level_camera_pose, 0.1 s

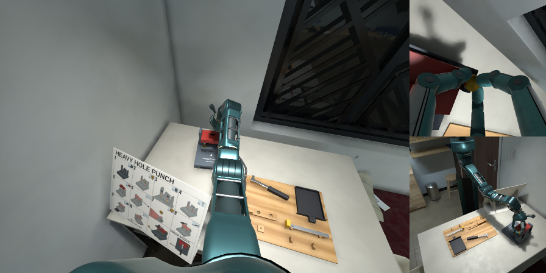R 114 589 632, 34 83 43, 94 -27 -21, 14, tips 0 -19 152, 6 3 146, -18 10 152. Base. Head 34 46. Camera 742, 0 71 70, 100 0 0
R528647408534583543594473479014t500500500i500500500m500500500 B500500500 E500500

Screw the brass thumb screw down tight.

R529647408546583532583472452000t500517492i492495495m523486486
